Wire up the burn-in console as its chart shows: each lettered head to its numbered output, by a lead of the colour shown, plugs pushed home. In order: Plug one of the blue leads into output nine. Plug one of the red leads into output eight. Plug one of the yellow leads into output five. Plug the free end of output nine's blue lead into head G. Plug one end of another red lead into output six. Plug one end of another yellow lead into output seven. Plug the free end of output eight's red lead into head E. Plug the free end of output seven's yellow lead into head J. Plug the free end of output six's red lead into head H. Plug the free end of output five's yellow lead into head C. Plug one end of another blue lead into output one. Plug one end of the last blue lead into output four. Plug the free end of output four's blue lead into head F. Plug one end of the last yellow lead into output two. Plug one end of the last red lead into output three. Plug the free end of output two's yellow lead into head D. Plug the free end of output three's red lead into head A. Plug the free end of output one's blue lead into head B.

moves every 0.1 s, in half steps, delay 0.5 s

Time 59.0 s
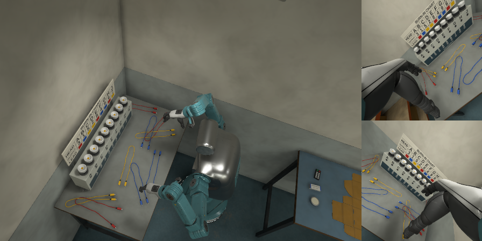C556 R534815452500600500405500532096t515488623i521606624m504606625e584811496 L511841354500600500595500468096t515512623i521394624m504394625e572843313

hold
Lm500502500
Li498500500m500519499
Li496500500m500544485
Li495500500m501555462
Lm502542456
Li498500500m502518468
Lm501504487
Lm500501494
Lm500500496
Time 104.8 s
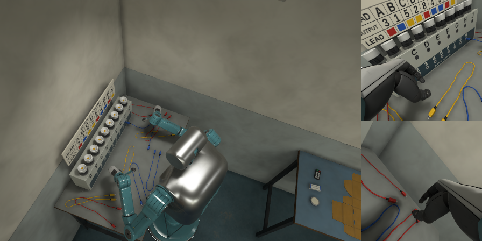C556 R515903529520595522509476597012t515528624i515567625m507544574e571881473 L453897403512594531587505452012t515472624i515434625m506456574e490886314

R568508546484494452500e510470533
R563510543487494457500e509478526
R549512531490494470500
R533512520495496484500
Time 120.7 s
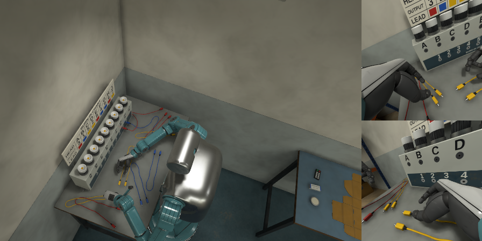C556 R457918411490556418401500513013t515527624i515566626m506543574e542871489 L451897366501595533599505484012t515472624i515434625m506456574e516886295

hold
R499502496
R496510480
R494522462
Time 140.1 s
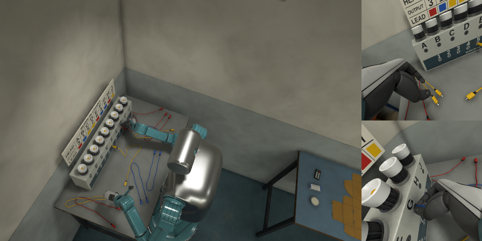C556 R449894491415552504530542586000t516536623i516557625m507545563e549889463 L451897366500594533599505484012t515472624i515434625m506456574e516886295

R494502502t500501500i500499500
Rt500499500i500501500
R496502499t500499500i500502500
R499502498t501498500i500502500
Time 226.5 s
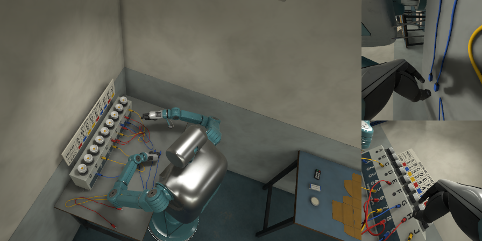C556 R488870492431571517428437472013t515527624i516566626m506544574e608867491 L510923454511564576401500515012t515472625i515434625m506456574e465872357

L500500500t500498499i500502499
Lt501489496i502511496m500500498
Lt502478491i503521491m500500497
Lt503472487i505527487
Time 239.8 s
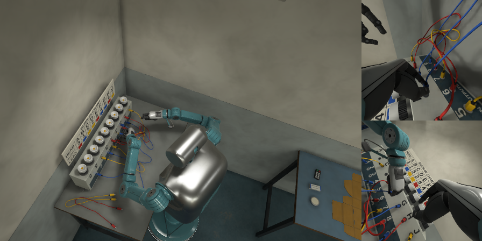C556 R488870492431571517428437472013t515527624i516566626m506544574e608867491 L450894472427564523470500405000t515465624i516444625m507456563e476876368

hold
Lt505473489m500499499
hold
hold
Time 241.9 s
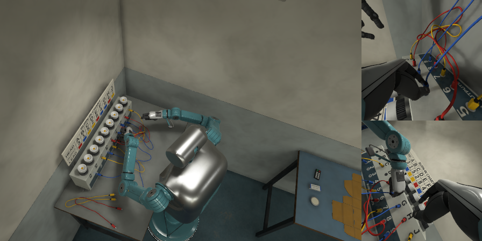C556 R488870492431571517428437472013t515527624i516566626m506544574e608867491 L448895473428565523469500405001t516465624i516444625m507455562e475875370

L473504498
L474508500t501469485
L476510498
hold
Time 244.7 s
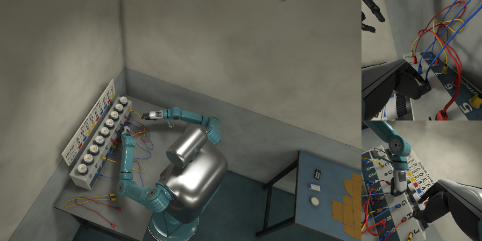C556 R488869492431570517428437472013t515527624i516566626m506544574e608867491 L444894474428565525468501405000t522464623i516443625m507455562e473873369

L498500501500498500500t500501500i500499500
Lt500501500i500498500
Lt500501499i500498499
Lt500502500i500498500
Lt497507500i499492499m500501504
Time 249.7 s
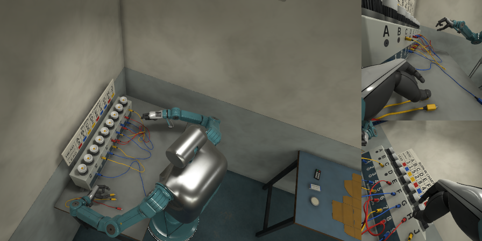C556 R488870492431571517428437472013t515527624i516566626m506544574e608867491 L441915374582556513516500401013t515473624i515433625m506456574e464868315

hold
L503518500
L506538501
L508550501
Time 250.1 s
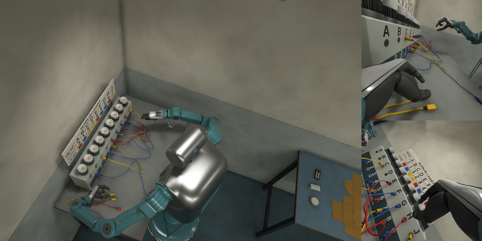C556 R488870492431571517428437472013t515527624i516566626m506544574e608867491 L441915374582556513516500401013t515473624i515433625m506456574e461863313

L510552503t500497500i500502500
L511544501t500495500i500504500
L511532501t500495500
L506518501t500495500i500504500
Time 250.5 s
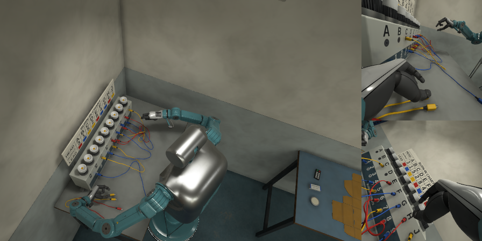C556 R488870492431571517428437472013t515527624i516566626m506544574e608867491 L441917374582556513516500401013t515473624i515433625m506456574e461865314

Lt500496500i500504500
L500500500t499496500i500504500
Lt499495500i500504500
Lt499499500i500501500
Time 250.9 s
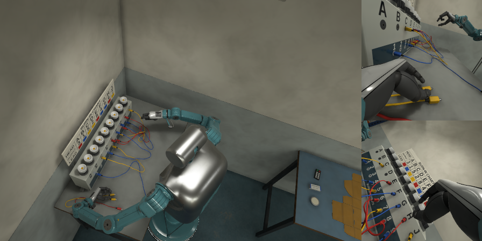C556 R488870492431571517428437472013t515527624i516566626m506544574e608867491 L444927374582556514516501401007t515469624i515436625m506456574e462868319

Lt501489496i502510496m500500498
Lt502479491i504520491m500500497
L500488500m500500497
L500464500499496498500t501488496i501511496m500500497
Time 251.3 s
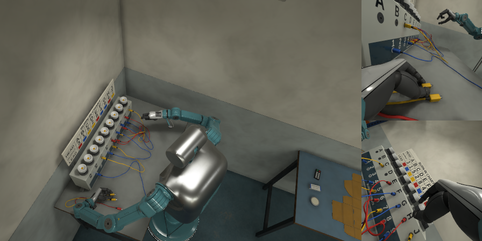C556 R488870492431571517428437472013t515527624i516566626m506544574e608867491 L444928374582556513516500401003t516465625i515439625m506456574e463869320

L498446497497482500500t501489496m500500497e511472426
L498442494497462500500m500500497e525460395
L502442493498446497500t501488496i502513496m500500497
L506442495498440497500t502485494i503515494m500500497
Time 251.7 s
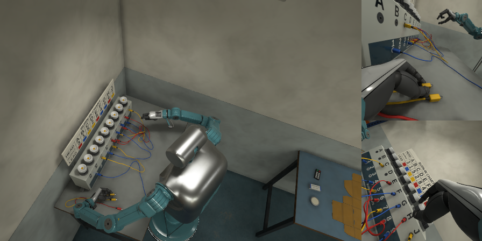C556 R488870492431571517428437472013t515527624i516566626m506544574e608867491 L444928374582556513516500401000t516463624i517441625m507456572e463868319

L512448503498438497500t502482493i503518493m500500497
L521456514498438497500t503479492i504520492m500500497
L530468525498438497500t503477490i504522490m500500497e536442439
L533480533498438497500t504474488i504525488m500499498e531460458
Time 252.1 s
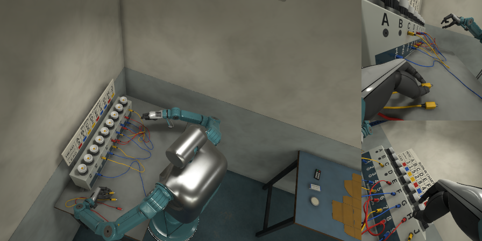C556 R488870492431570517428437472013t515527624i516566626m506544574e608867491 L444916374577556530538498408000t515464624i516441625m507456568e467861300

L532488538499440498500t503477490i501523489m500499498
L530492542502442499500t505475489i505525488
L526496543502442499500t504478491i504523490
L522500544500440497500t503483494i501518493e496542521
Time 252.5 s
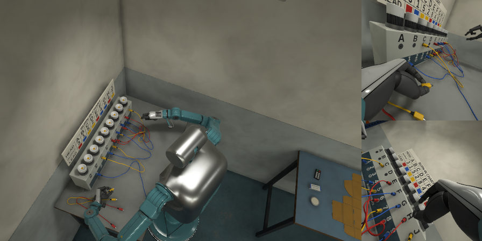C556 R488870492431570517428437472013t515527624i516566626m506544574e608867491 L446907377561556556570495429000t516463624i519441625m507456565e475846282

L519506544498438497500t503490497i502511497e524592527
L517510548496440495500t503487495i503513495e546626543
L509510551498440497500t503484494i503517494e559640563
L502510554500438497500t502487495i502514494e575646586
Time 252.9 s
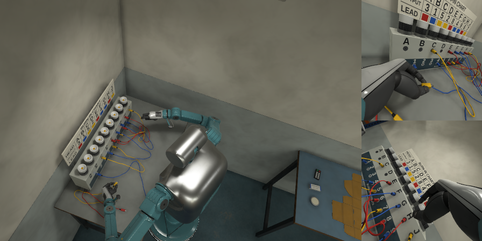C556 R488870492431571517428437472013t515527624i516566626m506544574e608867491 L453905387529555578595493469000t515463624i516441625m507455563e473841282

L495512552500438497500t502484494i502517493e583636607
L487514548500438497500t503481493i503519492
L478514543500438497500t503478491i504521491
L470518536502438496500t503476489i504524489
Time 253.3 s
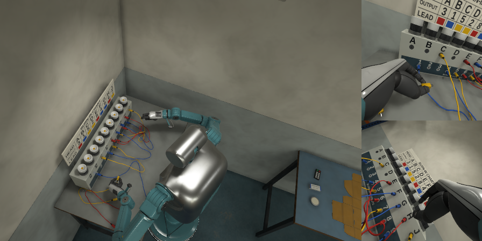C556 R488870492431571517428437472013t515527624i516566626m506544574e608867491 L455906396500556583599490507000t516463624i517441625m507455562e481864290

L464522528502438496500t503475489i504525488
L462524522502438499500e520522621
L460524521502440499500t505476489i502526487e505508618
L458522520502442499500e500498614
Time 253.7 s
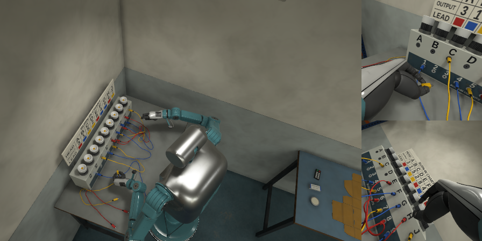C556 R488870492431571517428437472013t515527624i516566626m506544574e608867491 L452908406466556576587487548000t516463624i516441625m507455562e496888314

L459520519502452499500e498492598
L462516517502470499500e490490569
L467512510502484499500i505525488e487490538
L478506504t503477490i505524489
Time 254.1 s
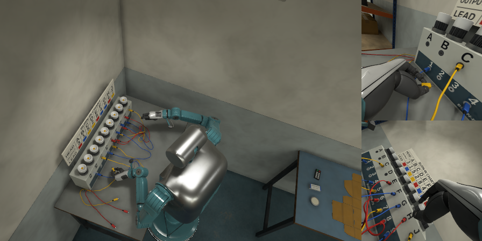C556 R488869492431571517428437472013t515527624i516566626m506544574e608867491 L442914412435556552553484583000t515462623i517441625m507455562e502893339

L488502504t502484494i503517493
Lt501491497i502511496
hold
Lt501490497
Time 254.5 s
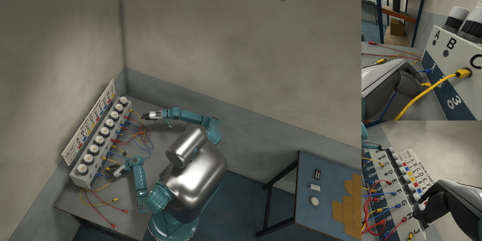C556 R488870492431571517428437472013t515527624i516566626m506544574e608867491 L434917415425556535530483594000t517463624i516441625m507455562e500892355

hold
hold
hold
hold
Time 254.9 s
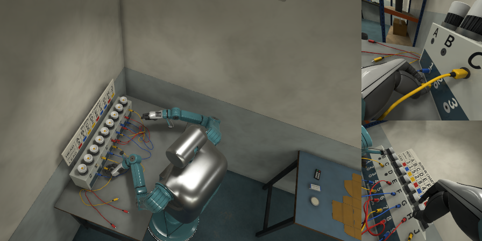C556 R488870492431571517428437472013t515527624i516566626m506544574e608867491 L432917415425556534530483594000t517463624i516441625m507455562e499891356

hold
hold
hold
hold
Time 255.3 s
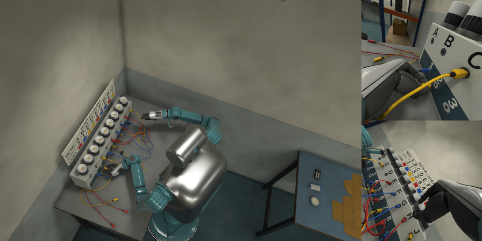C556 R488870492431571517428437472013t515527624i516566626m506544574e608867491 L432917415425556534530483594001t517464624i516441625m507455562e499891356

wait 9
Lt500489496
hold
L498500501499500496500
L494498502498498494500
L491498505
L490500503
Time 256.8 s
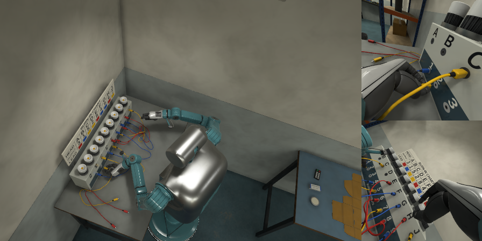C556 R488870492431571517428437472013t515527624i516566626m506544574e608867491 L432917415425556534530483594001t517464624i516441625m507455562e499891356

L490500503
L488500504
L490500503
Lt501488496
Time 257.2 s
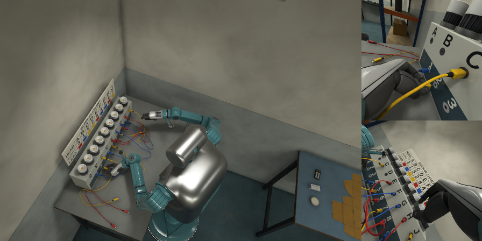C556 R488870492431571517428437472013t515527624i516566626m506544574e608867491 L431917416426558533529483594001t516464624i516441625m507455562e498891357

Lt502486495i502514495
Lt503483494i503517494
L497500502t503480492i504520492
Lt503478491i504523490
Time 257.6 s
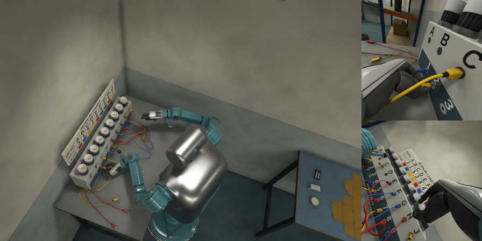C556 R488870492431571517428437472013t515527624i516566626m506544574e608867491 L429917416426558533529483594001t516464624i516441625m507455562e497890358

Lt504475489i504526488
Li502526487
L495498506t504475489i503527487
L492498509
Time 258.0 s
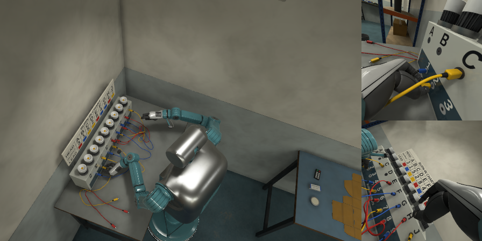C556 R488870492431570517428437472013t515527624i516566626m506544574e608867491 L429917416426559533528483594000t516463623i518441625m507455562e497890358

L489496511
L485496514
L483498513i505526488
L480498513
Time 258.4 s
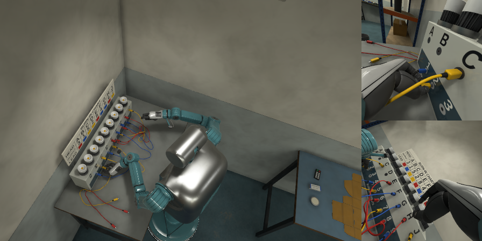C556 R488870492431570517428437472013t515527624i516566626m506544574e608867491 L429917416426559533528483594000t516463624i516441625m507455562e497890359

L480500513t505475489
L487502510
L492502509
hold
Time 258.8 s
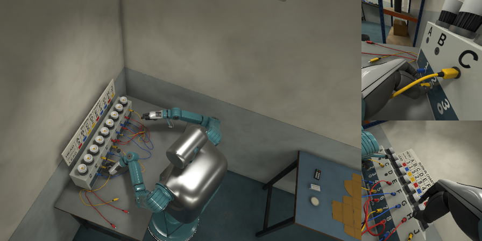C556 R488869491431570517428437472013t515527624i516566626m506544574e608867491 L428917417426559532528483595000t515462623i516441625m507455562e497889360

hold
L489502509
L486502511
L484500512
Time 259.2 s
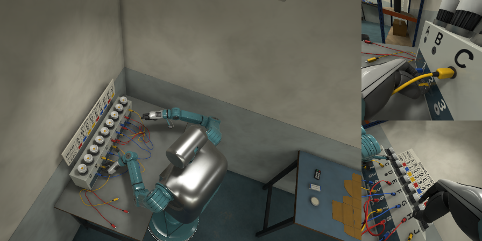C556 R488869491431570517428437472013t515527624i516566626m506544574e608867491 L426917418426559532528483595000t515462623i516440625m507455562e496889361

L481502512t503475488i505527487
hold
hold
hold
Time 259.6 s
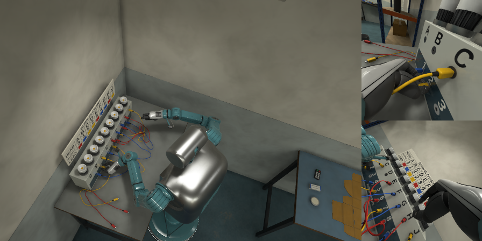C556 R488869491431570517428437472013t515527624i516566626m506544574e608867491 L426917418426559532528483595000t515462623i516440625m507455562e496889361

L492500506t503482492i503522491
L498500501500500500500t501494498i501508498
L500500500t500501500i501500500
Lt500501500i500499500
Lt500501500i500499500
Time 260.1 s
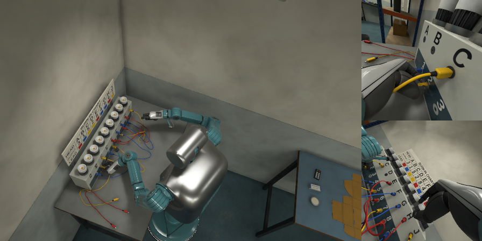C556 R488869491431570517428437472013t515527624i516566626m506544574e608867491 L426917418426559532528483595000t514460622i516439625m507455562e495888362

Lt500502500i500499500
Lt500507500i500496499m500500502
L502498499t501509501i500495500
L515484493i500496500m500501507
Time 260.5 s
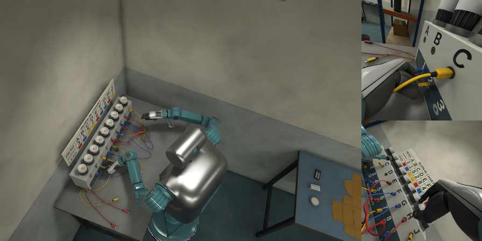C556 R488870492431571517428437472013t515527624i516566626m506544574e608867491 L426917418426559532527483595001t513462623i515436626m507455562e496889362

L532466485500504500500i500500501m500500506e508510474
L543454474498518501500t501502501i500502500m500500506
L545452467498534501500m499500505
L539460462498548501500m499501504
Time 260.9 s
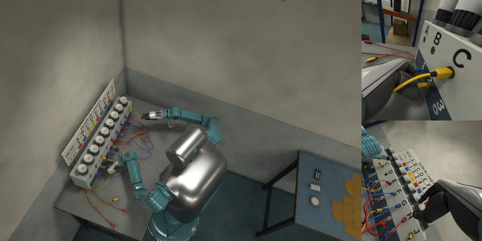C556 R488870492431571517428437472013t515527624i516566626m506544574e608867491 L426917418426559532528483595008t513468623i515433625m507455564e496889361

L531472461497556502500
L524482459498558504500e479488365
L521488458498558504500m500500501e470470361
L520494457498558504500e466452359
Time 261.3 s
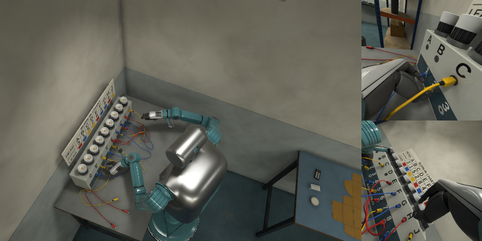C556 R488870492431571517428437472013t515527624i516566626m506544574e608867491 L434908414430559541539484590013t515472624i515433626m507456571e498892350

L518496455500558503500
L517498454500558503500
L516498455500558503500
L513500455500558503500
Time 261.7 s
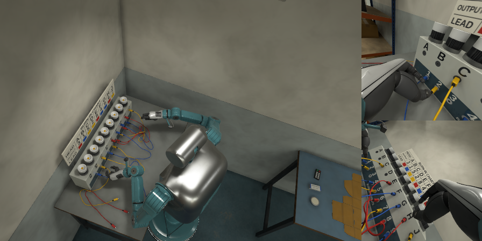C556 R488870492431570517428437472013t515527624i516566626m506544574e608867491 L440904406451558565573486567012t515472624i516434625m506457574e495890323

L513500455500558503500
L514500456502558503500e447364438
L514502459502558503500e448370462
L514502459501558502500e461392479
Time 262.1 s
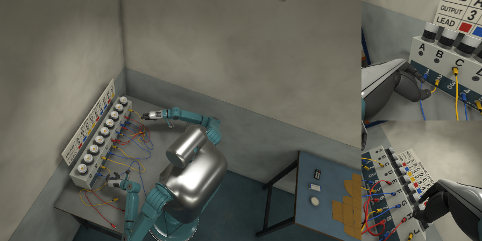C556 R488870492431570517428437472013t515527624i516566626m506544574e608867491 L445903397480558579594489532012t515472624i516434625m506457574e486873296

L515500461501558502500e489430483
L518504461501560502500
L515506458501560502500
L514508453498558501500
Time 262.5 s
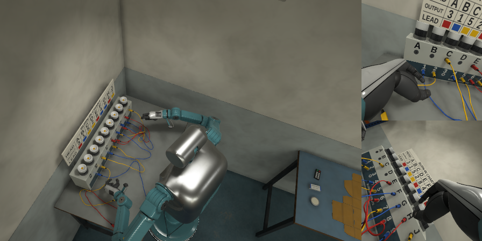C556 R488869492431570517428437472013t515527624i516566626m506544574e608867491 L450903387516557580599492486012t515472624i516434625m506457574e475845282

L515504458501558502500
L516502462504560502500
L516500465506560501500
L519500465503560500500
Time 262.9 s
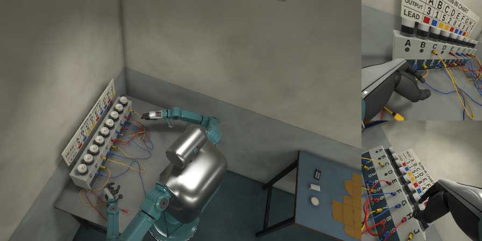C556 R488870492431570517428437472013t515527624i516566626m506544574e608867491 L454904380544557569587493451012t515472624i516434625m506457574e480841277

L519502465503560500500
L519504465503558500500
L520504464504558499500
L521504466504560499500
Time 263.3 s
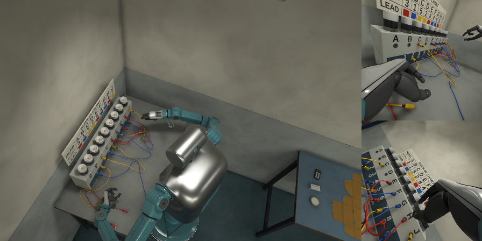C556 R488870492431571517428437472013t515527624i516566626m506544574e608867491 L458905370568557546559495420012t515472624i516434625m506457574e483849279

L523506467502560499500
L521508468502556499500e468516537
L521508471502550499500e473510531
L517508477502536499500e484508522
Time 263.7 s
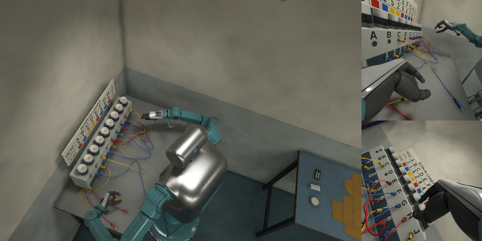C556 R488870492431571517428437472013t515527624i516566626m506544574e608867491 L463906360582557512516498401012t515472624i516434625m506457574e476853286

L516508482502522499500
L511510489500510500500
L507510492
hold
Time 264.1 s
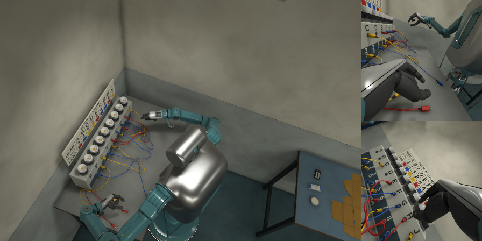C556 R488870492431571517428437472013t515527624i516566626m506544574e608867491 L467907353581556485482499402012t515472624i516434625m506457574e470857293

hold
hold
hold
L497524502
